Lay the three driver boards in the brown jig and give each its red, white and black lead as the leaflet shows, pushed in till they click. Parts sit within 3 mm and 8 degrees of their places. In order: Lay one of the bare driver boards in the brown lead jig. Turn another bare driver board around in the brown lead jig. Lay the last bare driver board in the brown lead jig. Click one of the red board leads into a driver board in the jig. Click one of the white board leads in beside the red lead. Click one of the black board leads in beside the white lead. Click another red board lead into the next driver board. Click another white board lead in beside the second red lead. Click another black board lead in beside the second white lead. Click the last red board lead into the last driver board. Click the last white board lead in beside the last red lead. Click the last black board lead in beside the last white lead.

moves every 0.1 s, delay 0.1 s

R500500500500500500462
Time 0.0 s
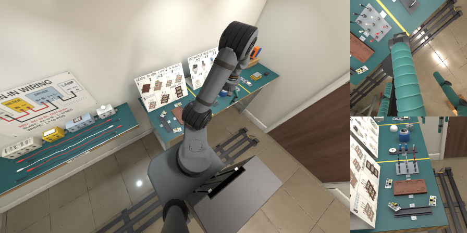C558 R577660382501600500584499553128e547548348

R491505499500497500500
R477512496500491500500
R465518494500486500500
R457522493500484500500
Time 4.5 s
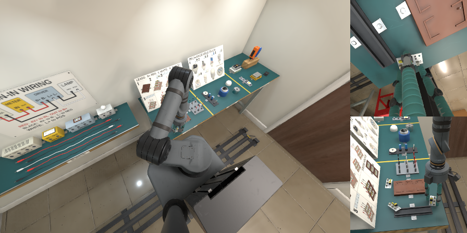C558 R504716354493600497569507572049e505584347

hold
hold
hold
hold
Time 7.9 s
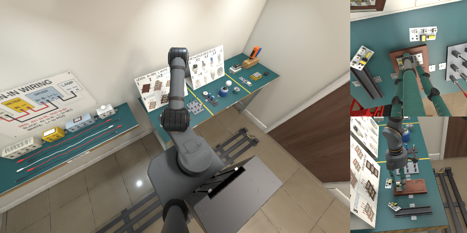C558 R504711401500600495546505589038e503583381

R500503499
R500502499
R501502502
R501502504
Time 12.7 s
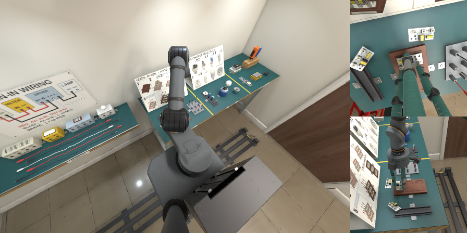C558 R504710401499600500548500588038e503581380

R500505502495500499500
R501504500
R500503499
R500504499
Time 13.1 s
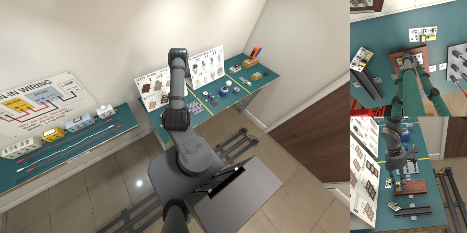C558 R504712401500600494548505588038e503585382

R500504501
R500504503
R500505503502500499500
R500506502505500500500
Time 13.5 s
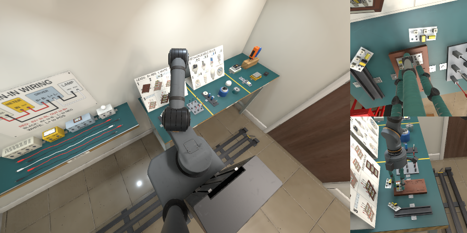C558 R504712402500600494548505588038e503585383

R500506502505500500500
R500506501503500499500
R500506501
R500506501
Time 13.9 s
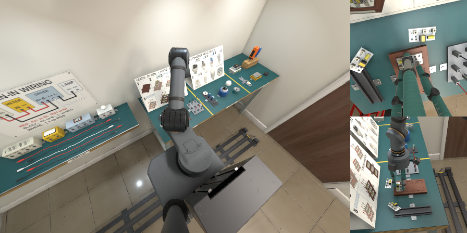C558 R504712402498600501548500588038e503583382

hold
hold
R500503500
R500500500
R500496501500499499500
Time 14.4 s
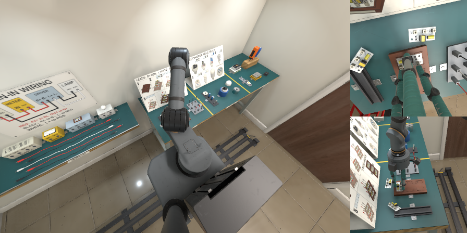C558 R504712401499600501548500588038e503583382

R500494500
R499495500
hold
hold
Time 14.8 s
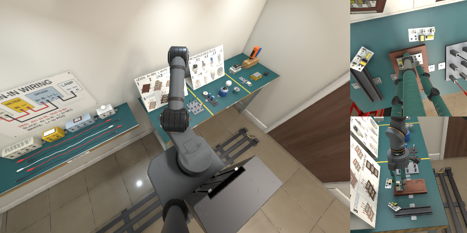C558 R504710401500600501547499588038e503581380

hold
hold
R500502501496500500500
R501504501493500499500
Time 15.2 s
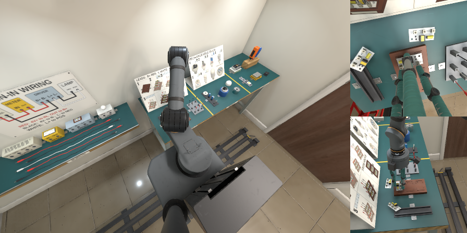C558 R504710401500600501547499588038e503582380

R501505501
R500504500
R500503499
R500504499
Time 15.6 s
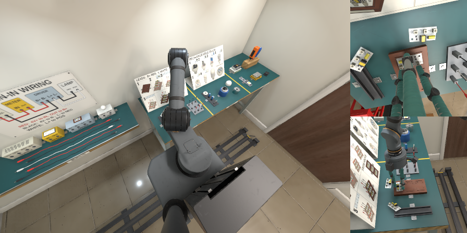C558 R504712401500600494547505588038e503584382

R500504501
R500505503
R500505503501500499500
R500506503504500500500
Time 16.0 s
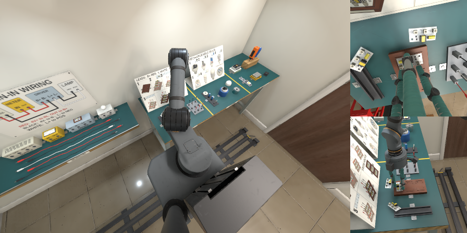C558 R504712402500600494547505588038e503585383

R500507502505500500500
R500507501504500499500
R500506501502500498500
R500506501
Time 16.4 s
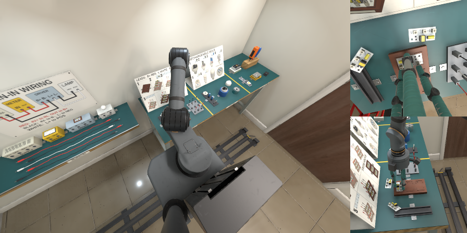C558 R504712402498600501548500588038e504583382

hold
hold
R500503501
R500500501
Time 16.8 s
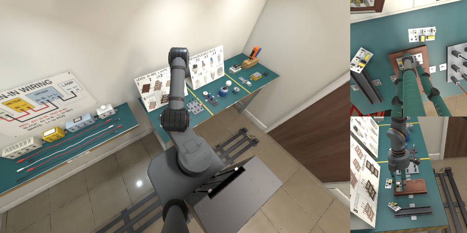C558 R504712402499600501548499588038e503583382

R500496501
R500494501
R500495500
hold
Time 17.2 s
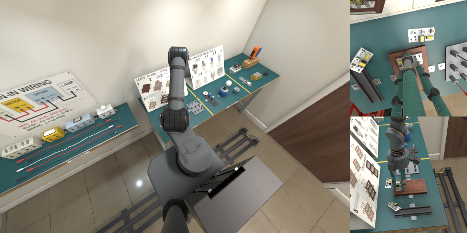C558 R504711401500600501548499588038e503582380

hold
hold
hold
R500500500497500500500
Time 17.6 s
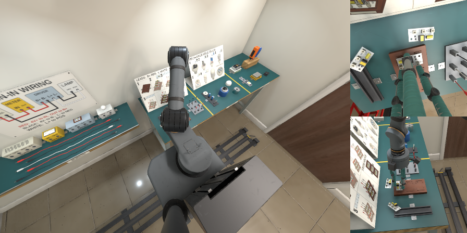C558 R504711401500600501548499588038e503581380

R500499500494499500500
R500500500494499500500
R500502500496500500500
R500503500
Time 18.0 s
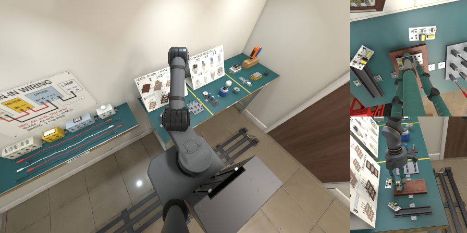C558 R504710401500600494547505588038e503583381

R500504500
R500504499
R500503499
R500502501
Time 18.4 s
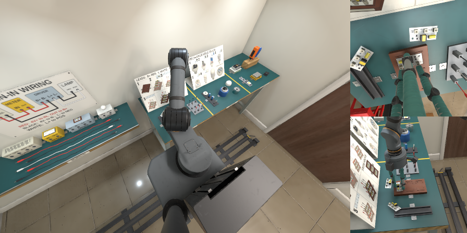C558 R504712401500600493547506588038e503585382

R501501503
R501502503502500500500
R501503501504500501500
R500502500505500500500
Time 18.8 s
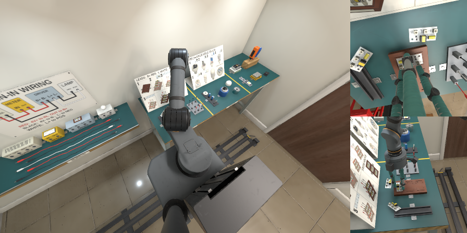C558 R504713401500600495547504588038e503585382

R500502500504500500500
R500501500
R500501499
hold
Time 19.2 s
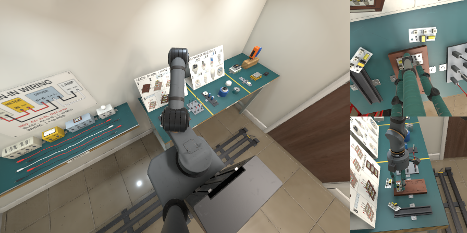C558 R504713401500600500547500588038e503584382

hold
R500501499500501500510
hold
hold
